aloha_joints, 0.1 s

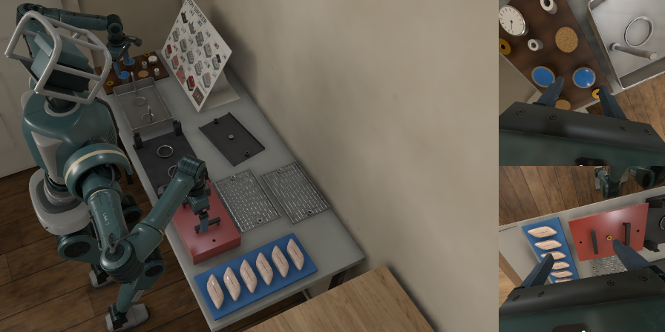R joints 51 102 -35 133 -73 96 -144, 270 -375 1030, 0 0 -100, 0 100 0, 110. L joints 29 100 -48 106 93 -70 -37, 326 517 887, 0 1 -100, -71 -70 -1, 66. Torso joints 378. Base. Camera -24 -1195 2319, 31 55 -78, 89 -46 3
[0.514, 1.747, -0.833, 1.843, 1.631, -1.230, -0.637, 0.60, 0.890, 1.782, -0.617, 2.330, -1.278, 1.681, -2.513, 1.00, 0.378, 0.000, 0.000, 0.000]

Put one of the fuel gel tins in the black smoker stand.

[0.499, 1.731, -0.850, 1.836, 1.610, -1.199, -0.630, 0.60, 0.890, 1.783, -0.617, 2.330, -1.278, 1.681, -2.513, 1.00, 0.378, 0.000, 0.000, 0.000]
